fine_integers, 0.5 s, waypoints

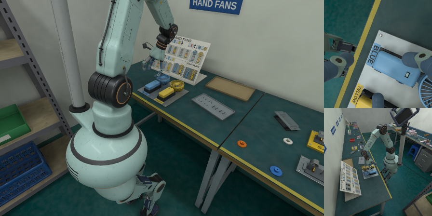R 323 184 138, -36 24 -90, 91 -11 -39, 70, tips 0 -43 147, 37 21 147, -37 21 147. Base. Camera -263 -483 572, 56 54 -63, 70 -72 0
32315,18366,13787,-20627,-17557,1677,6990,0,-4299,14665,3742,2134,14678,-3710,2131,14673,0,0,0

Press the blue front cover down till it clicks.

32328,18524,19697,-21659,-11089,-6565,7013,0,-4326,14668,3769,2158,14682,-3678,2184,14677,-3,4,1
